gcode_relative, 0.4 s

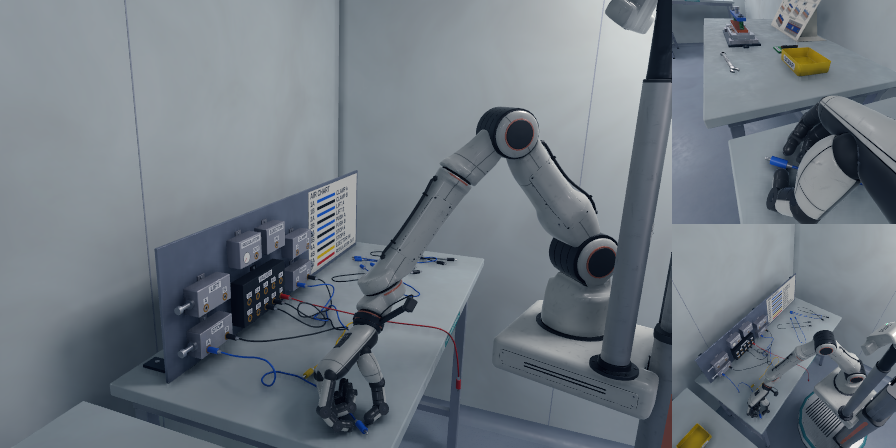R 275 560 849, -46 19 -87, 38 92 0, 11, tips 24 43 154, 25 90 157, 9 62 105, -14 57 93, -30 55 85. Base. Camera -225 1230 1471, 62 -74 -26, -77 -64 1

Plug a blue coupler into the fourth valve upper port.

G91 G1 X-0.4 Y-0.1 Z-0.8 A0.0 B0.0 C0.0 S2.4
M100 (thumb) 0.0 3.0 0.0
M100 (index) 1.5 -5.9 -0.1
